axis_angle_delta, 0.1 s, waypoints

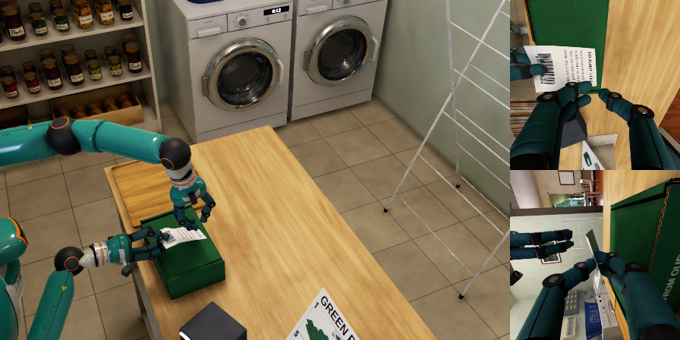R 503 -34 992, 99 5 -15, -15 -1 -99, 0, tips 0 -6 145, 12 5 146, -12 10 149. L 594 -55 1044, 17 0 -99, 98 5 17, 9, tips 0 14 146, 12 -12 146, -12 -13 147. Base. Camera 334 -995 2044, 31 69 -65, 91 -40 0

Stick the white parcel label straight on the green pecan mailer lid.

right position: 0.2 1.1 -0.1; rotation: -0.19 0.34 -0.92 1.1; thumb: 0.0 0.3 -0.1; index: 0.0 -0.4 -0.2; middle: 0.0 -0.5 -0.1
left position: 0.0 0.0 0.1; gripper: 0.9; thumb: 0.0 0.0 0.0; index: 0.0 0.0 0.0; middle: 0.0 0.0 -0.1
base: 0.0 0.0 0.0
